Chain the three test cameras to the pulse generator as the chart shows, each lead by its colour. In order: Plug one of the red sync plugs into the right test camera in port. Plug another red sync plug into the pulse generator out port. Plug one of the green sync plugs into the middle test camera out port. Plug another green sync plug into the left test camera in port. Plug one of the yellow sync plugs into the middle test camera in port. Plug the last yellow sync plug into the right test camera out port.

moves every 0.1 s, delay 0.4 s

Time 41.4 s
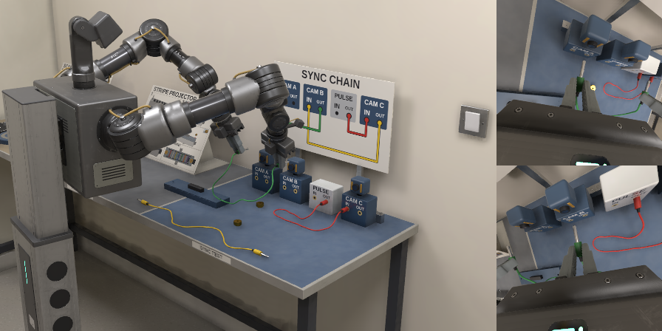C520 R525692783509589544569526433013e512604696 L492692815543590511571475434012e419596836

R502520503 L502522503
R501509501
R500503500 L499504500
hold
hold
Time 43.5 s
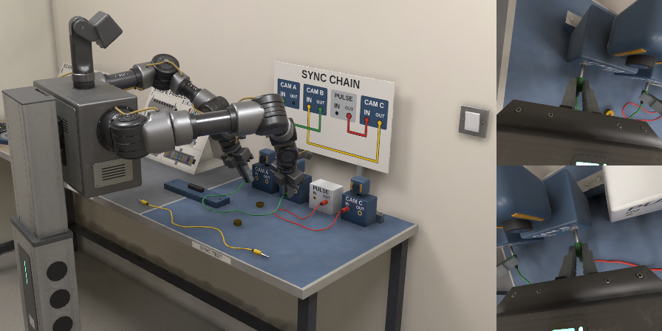C520 R533719792508589544570527434013e513626708 L500719823543589511570474434012e424624841

R506500507 L507500507
R506500506 L506500507
R507499507 L507500508
R508500509 L509500509
R510500510 L510500511
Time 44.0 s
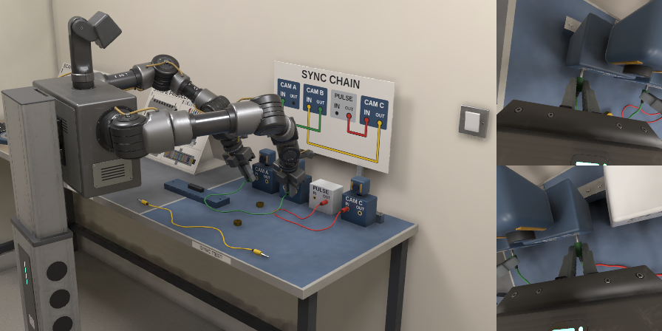C520 R535719793508590544570526434013e512626711 L502719825543590510570474433013e424624841

R511500512 L511500512
R510500511 L511500511
R508499509 L509500510
R508499508
hold
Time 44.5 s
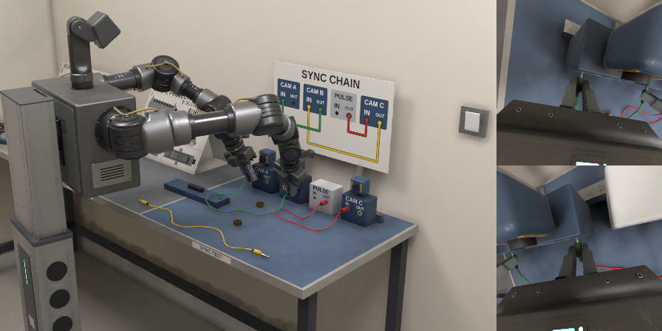C520 R536719795507590543570526434013e511627713 L503719826542590510570474433013e425625840

hold
R504499504502501498500 L504500505
R501499501502501498514 L501500502501499498513
R500499501 L501500501
hold
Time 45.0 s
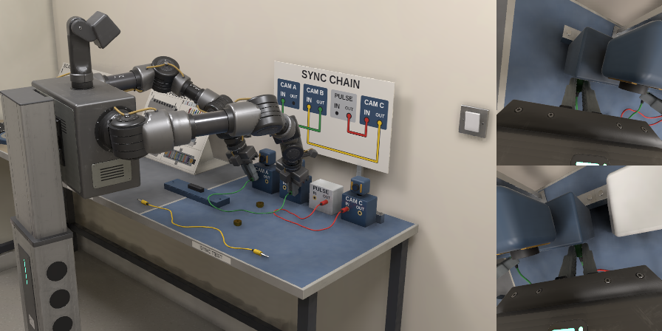C520 R537719796506590542570526434013e510628715 L504719827542590509570474433012e425626840

R500500500 L500500499
R500499498 L499499499
R499494494 L496494497
R496487488 L490487495
R491476476500503500500 L476476490500498500500
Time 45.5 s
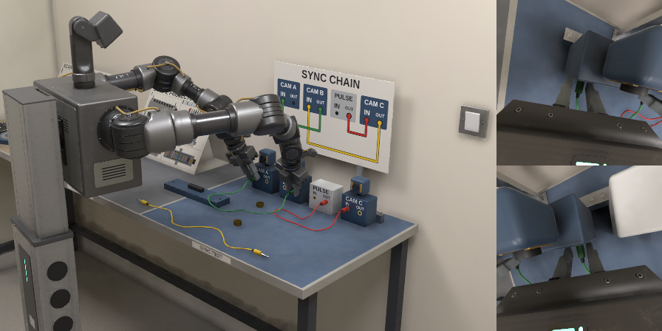C520 R537719797508590544570526434027e511627714 L504719828543590510570474434025e424625841

R485470465499506499500 L464469485501494501500
R483469459499512498500 L458469482501489502500e492466501
R483475459498516498503 L459475482502484503504
R485482461497520499500 L461482484502481503500
R486486463496521499500 L463486485502480503500
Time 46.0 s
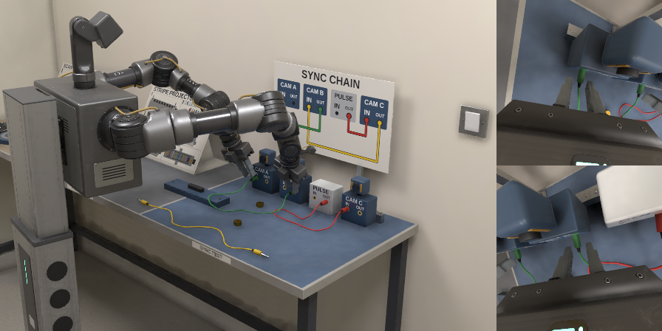C520 R535713790509589544568526432027e513623708 L499713825543589511571474435025e422621843

R486488464496521499500 L464488485502480504500
R485489463496520499500 L463489484501479504500e510483477
R484490461496521499500 L461490483501479504500e510477471
R484492460496521499500 L460492483501479504500e509475468
R484494460496521499500 L459493483501480504500e507474466
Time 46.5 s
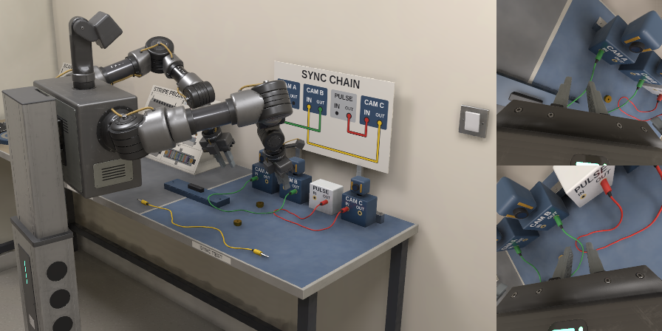C520 R528703771524590535547521414027e514612692 L480703817535590524587478456029e421608840

R484495460496521499500 L459495483501480504500e506478469
R484497460496521500500 L459496483501480505500e506482471
R484498460496521500500 L460498483500479505500e505484471
R484500461496521500500 L461499483500479504500e504488476
R484502462495521501500 L461502483500479504500e504495482
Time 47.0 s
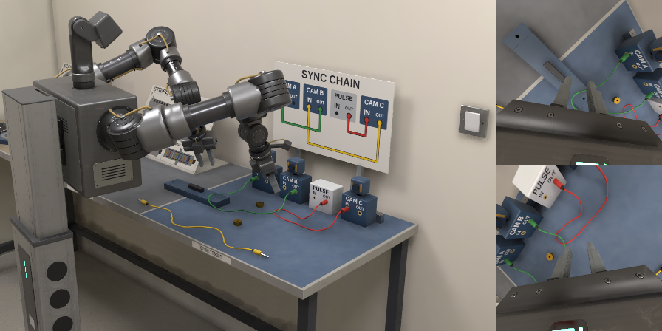C520 R520698752535591521515516403030e513605688 L461698809520591535598483487029e425598827

R484504463495521501500 L462503484499480504500e504501489
R486505464496522501500 L463505485499480504500
R486506465496522501500 L465507485499480504500
R487508467496521502500 L466508485498480504500
R487510469496520502500 L469509486498480504500
